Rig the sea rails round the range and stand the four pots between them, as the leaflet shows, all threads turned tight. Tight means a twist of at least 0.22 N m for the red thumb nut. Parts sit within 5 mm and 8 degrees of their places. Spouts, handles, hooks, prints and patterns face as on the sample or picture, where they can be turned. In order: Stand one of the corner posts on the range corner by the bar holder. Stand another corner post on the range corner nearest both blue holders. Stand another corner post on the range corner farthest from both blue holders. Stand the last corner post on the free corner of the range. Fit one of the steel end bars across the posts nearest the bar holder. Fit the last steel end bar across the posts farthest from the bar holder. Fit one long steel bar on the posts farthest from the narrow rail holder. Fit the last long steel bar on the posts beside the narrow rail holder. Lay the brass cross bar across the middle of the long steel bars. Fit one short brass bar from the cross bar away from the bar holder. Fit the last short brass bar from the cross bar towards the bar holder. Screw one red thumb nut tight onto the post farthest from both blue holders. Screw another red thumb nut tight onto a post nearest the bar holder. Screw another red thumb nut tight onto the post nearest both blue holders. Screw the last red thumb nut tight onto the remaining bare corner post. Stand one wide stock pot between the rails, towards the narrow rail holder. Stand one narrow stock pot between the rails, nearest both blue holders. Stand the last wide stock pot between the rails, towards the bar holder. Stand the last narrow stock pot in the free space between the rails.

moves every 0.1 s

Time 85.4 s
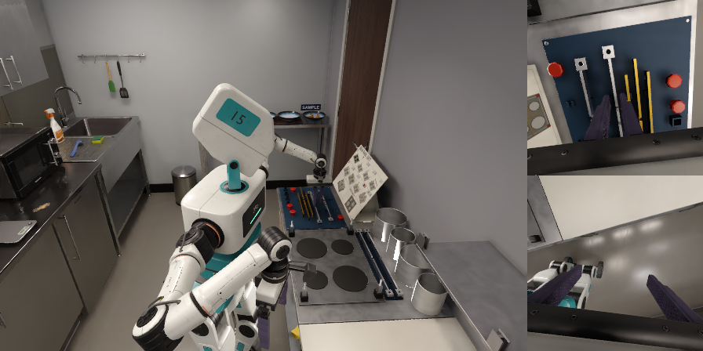C528 R510685391500600500464500407128e449649360 L578746624499600500400499496019e508651625

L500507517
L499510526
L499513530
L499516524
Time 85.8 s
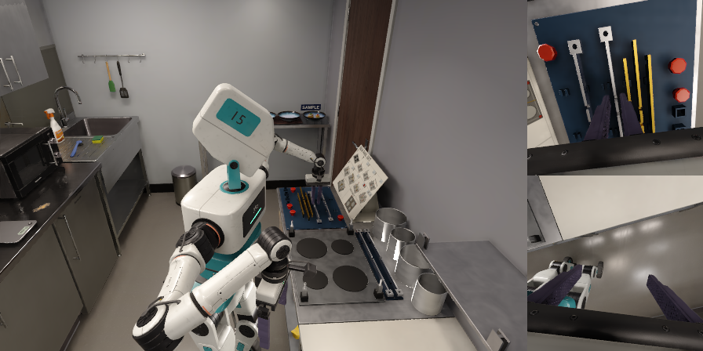C528 R510685391500600500464500407128e449649360 L577750634499600500400499496019e510652625

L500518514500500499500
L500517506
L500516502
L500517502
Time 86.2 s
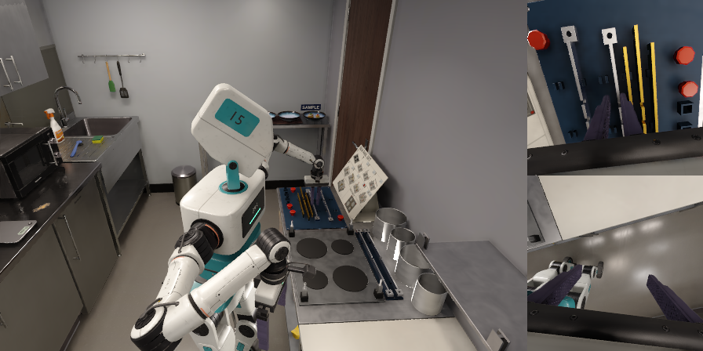C528 R509686390500600501464501407128e449649360 L577754637501600500400501496019e512653625

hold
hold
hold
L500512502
